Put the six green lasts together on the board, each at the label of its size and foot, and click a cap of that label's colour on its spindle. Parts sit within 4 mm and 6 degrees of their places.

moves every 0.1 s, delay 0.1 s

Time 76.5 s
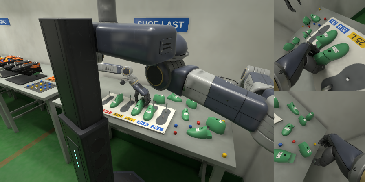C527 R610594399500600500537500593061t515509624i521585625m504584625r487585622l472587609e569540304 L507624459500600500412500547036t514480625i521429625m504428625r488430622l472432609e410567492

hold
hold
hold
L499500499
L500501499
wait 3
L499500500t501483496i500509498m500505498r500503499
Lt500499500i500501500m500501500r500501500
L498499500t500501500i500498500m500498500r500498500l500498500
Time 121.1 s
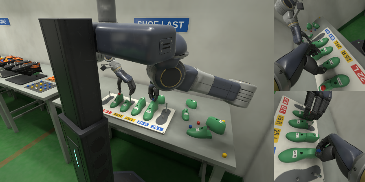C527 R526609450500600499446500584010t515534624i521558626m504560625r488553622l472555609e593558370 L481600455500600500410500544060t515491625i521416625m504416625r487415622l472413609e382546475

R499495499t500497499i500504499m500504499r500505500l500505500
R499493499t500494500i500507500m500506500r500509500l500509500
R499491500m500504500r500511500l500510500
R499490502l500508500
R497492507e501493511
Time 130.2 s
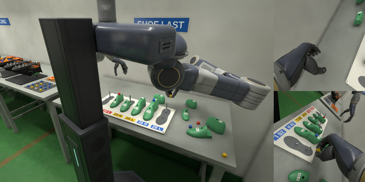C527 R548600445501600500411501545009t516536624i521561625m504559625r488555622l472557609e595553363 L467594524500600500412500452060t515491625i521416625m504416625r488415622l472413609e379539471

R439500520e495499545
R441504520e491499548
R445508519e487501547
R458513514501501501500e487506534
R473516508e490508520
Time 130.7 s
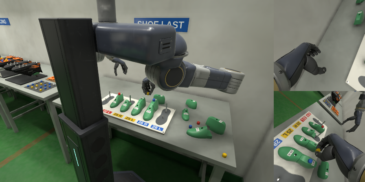C527 R515602456501600499411501545009t516536624i521561625m504559625r488555622l472557609e590552389 L467594524500600500412500452060t515491625i521416625m504416625r488415622l472413609e379539471

R488514503
R497509500t501509498
R500505499t501506498i499494498m500496498
hold
Rt500508497
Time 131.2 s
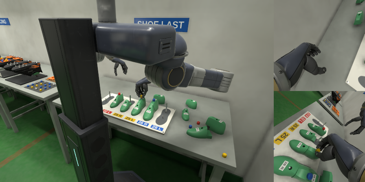C527 R507608458500600500411500546009t516535624i521561625m504559625r488555622l472557609e587555394 L467594524500600500412500452060t515491625i521416625m504416625r488415622l472413609e379539471

R500500499
hold
hold
hold
R500500499500499500500
hold
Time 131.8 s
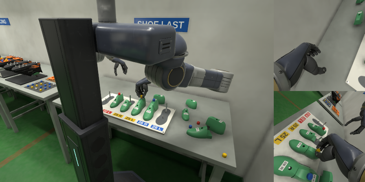C527 R507608458500600500411500546009t516535624i521560625m504558625r488555622l472557609e587555394 L467594524500600500412500452060t515491625i521416625m504416625r488415622l472413609e379539471

R500502498
R500504498
R500505499
R500504499
R500502498
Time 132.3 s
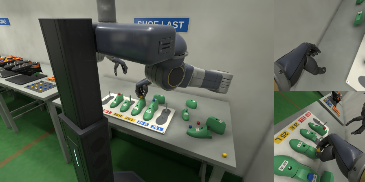C527 R507610458500600500411500545009t516535624i521560625m504558625r488555622l472557609e586557394 L467594524500600500412500452060t515491625i521416625m504416625r488415622l472413609e379539471

hold
hold
R500500499t499506498i500496499m500498499
Rt500502500i500499500m500499500
Rt500499500i500501500m500501500r500501500l500501500
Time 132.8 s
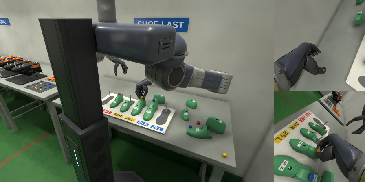C527 R507611458500600500411500545010t516535624i521560625m504558625r488555622l472557609e586557394 L467594524500600500412500452060t515491625i521416625m504416625r488415622l472413609e379539471

R500498498t500498500i500502500m500502500r500503500l500503500
R500496498t500497500i500503500m500504500r500504500l500504500
R500493499t500496500i500504500m500504500r500505500l500505500
R499491500t500495500i500504500m500506500r500510500l500510500
R497490501r500509500
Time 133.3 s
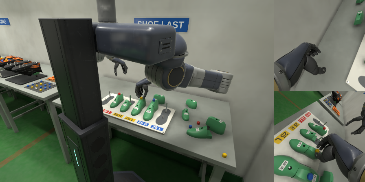C527 R507609458500600500411500545018t516530624i521565626m504563625r488559622l472562609e586556394 L467594524500600500412500452060t515491625i521416625m504416625r488415622l472413609e379539471

R492492504
R488495506
R490499505t499499500e495495512
R494503503e496497508
R497507501
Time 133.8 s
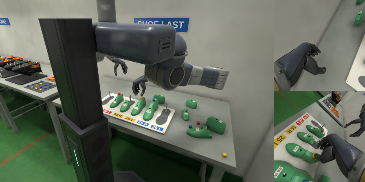C527 R503606461500600500411500545024t516528624i521567626m504567625r487567622l472569609e584554399 L467594525500600500412500452060t515491625i521416625m504416625r488415622l472413609e379539471

R499509499
R500510498
R500514498
R501514499t500500501
hold
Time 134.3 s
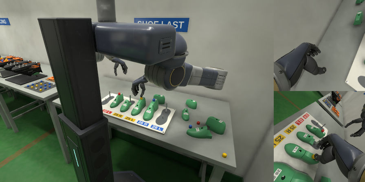C527 R502608462500600500411500546025t515526624i521567626m504567625r487567622l472569609e583555400 L467593524500600500412500452060t515491625i521416625m504416625r488415622l472413609e379539471

hold
hold
R501503498
R502492499500502501500t499495501i500505500m500505500r500505500l500505500
R511484504501512501500t499483501i500514500m500514501r500512500l501511500
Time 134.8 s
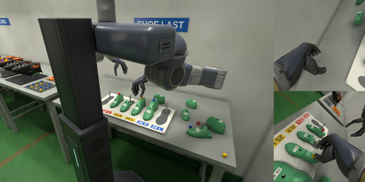C527 R503608462501600499411501546024t515527624i521567626m504567625r487568622l472569609e583554401 L467594524500600500412500452060t515491625i521416625m504416625r488415622l472413609e379539471

R522481507501523501500t500483500i500515500m500516501r500515500l501513500e512484486
R528486509501531500500t500489500i500511500m500511500e512484485
R530494511501536500500l500505500
R530498513501539500500l499504500
R530499513500539500500
